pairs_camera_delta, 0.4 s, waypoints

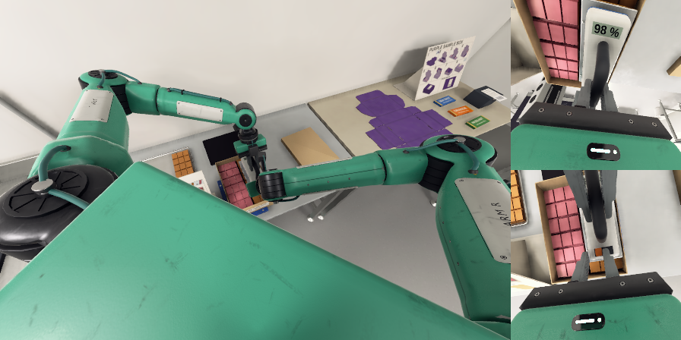R 9 58 663, -18 8 98, 93 -32 20, 26. L -4 -14 682, 15 78 61, 92 -33 19, 18. Base. Camera 745, 0 -52 -85

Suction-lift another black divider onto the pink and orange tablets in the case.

R: position x=+1 y=-5 z=-7 | L: position x=-1 y=-5 z=-8 grip=-18 | base forward=+0 left=+0 turn_left=+0.0
